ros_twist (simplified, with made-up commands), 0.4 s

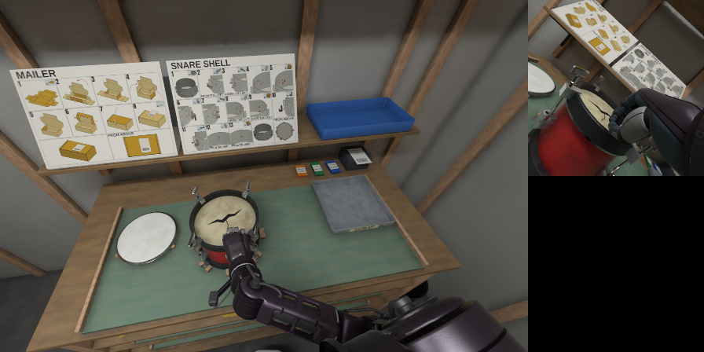R 434 -51 199, 55 -3 -84, 84 -4 55, 0, tips 14 37 100, 17 48 103, 3 53 104, -10 56 103, -23 58 92. Base. Head -22 46. Camera 125 -32 782, 65 -26 -72, -37 -93 0

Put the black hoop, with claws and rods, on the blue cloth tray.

twist: {linear: {x: 0.000, y: 0.000, z: 0.000}, angular: {x: 0.00, y: 0.00, z: 0.00}}
gripper: {position: 0.020}
thumb: {thumb_x: -0.001, thumb_y: -0.014, thumb_z: 0.005}
index: {index_x: 0.001, index_y: 0.008, index_z: 0.004}
middle: {middle_x: 0.000, middle_y: -0.002, middle_z: 0.003}
ring: {ring_x: 0.000, ring_y: 0.000, ring_z: 0.000}
little: {little_x: 0.000, little_y: 0.000, little_z: 0.000}
cmd_vel: {linear: {x: 0.000, y: 0.000}, angular: {z: 0.000}}
head: {pan: 0.00, tilt: 0.00}
